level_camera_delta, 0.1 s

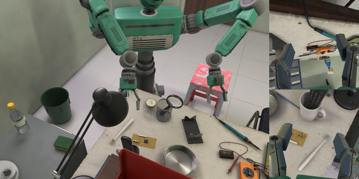R -21 771 667, 0 66 -75, -100 4 4, 76. L 445 886 824, 11 75 -65, 99 -4 13, 76. Camera 1710, 1 70 71, 100 -1 0

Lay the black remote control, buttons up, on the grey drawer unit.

R517504461493528493500 L554504493496494501508
